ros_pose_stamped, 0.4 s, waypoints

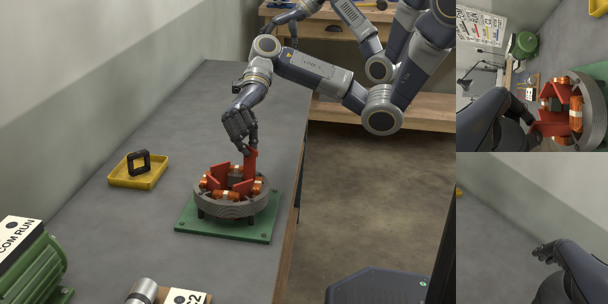R 487 -315 1001, 13 19 -97, 98 14 16, 96, tips 15 -12 123, 21 106 124, 4 106 125, -13 107 122, -28 104 102. L 463 296 940, -41 46 -79, -65 -75 -9, 0, tips 16 -38 124, 17 -53 126, 7 -45 63, -10 -43 56, -22 -42 51. Base. Camera 307 1178 1394, 20 -87 -46, -97 -23 1
right_pose: {position: {x: 0.4870, y: -0.3147, z: 1.0014}, orientation: {x: -0.646, y: -0.754, z: -0.116, w: 0.011}}
right_gripper: {position: 0.0960}
right_thumb: {thumb_x: 0.0149, thumb_y: -0.0119, thumb_z: 0.1231}
right_index: {index_x: 0.0211, index_y: 0.1056, index_z: 0.1242}
right_middle: {middle_x: 0.0039, middle_y: 0.1062, middle_z: 0.1253}
right_ring: {ring_x: -0.0125, ring_y: 0.1067, ring_z: 0.1216}
right_little: {little_x: -0.0282, little_y: 0.1043, little_z: 0.1022}
left_pose: {position: {x: 0.4627, y: 0.2964, z: 0.9402}, orientation: {x: -0.891, y: 0.316, z: 0.287, w: 0.155}}
left_gripper: {position: 0.0000}
left_thumb: {thumb_x: 0.0162, thumb_y: -0.0375, thumb_z: 0.1241}
left_index: {index_x: 0.0172, index_y: -0.0534, index_z: 0.1256}
left_middle: {middle_x: 0.0067, middle_y: -0.0445, middle_z: 0.0628}
left_ring: {ring_x: -0.0099, ring_y: -0.0431, ring_z: 0.0562}
left_little: {little_x: -0.0218, little_y: -0.0418, little_z: 0.0511}
base: {forward: 0.0000, left: 0.0000, turn_left: 0.000}

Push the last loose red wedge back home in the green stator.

right_pose: {position: {x: 0.4871, y: -0.3146, z: 1.0013}, orientation: {x: -0.646, y: -0.754, z: -0.117, w: 0.011}}
left_pose: {position: {x: 0.4630, y: 0.2961, z: 0.9135}, orientation: {x: -0.892, y: 0.315, z: 0.283, w: 0.157}}
left_gripper: {position: 0.0005}
left_thumb: {thumb_x: 0.0180, thumb_y: -0.0483, thumb_z: 0.1207}
left_index: {index_x: 0.0186, index_y: -0.0424, index_z: 0.1215}
left_middle: {middle_x: 0.0067, middle_y: -0.0445, middle_z: 0.0627}
left_ring: {ring_x: -0.0101, ring_y: -0.0426, ring_z: 0.0558}
left_little: {little_x: -0.0215, little_y: -0.0418, little_z: 0.0511}
base: {forward: 0.0000, left: -0.0002, turn_left: 0.000}
